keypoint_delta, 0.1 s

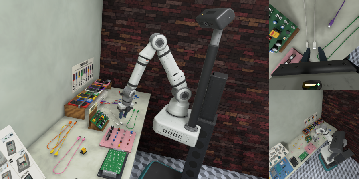R -9 681 1148, -12 98 15, 80 1 59, 28. Base. Camera 1549, 4 37 93, 99 -12 0

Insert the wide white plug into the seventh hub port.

R498500500502500500501500501 B500500500
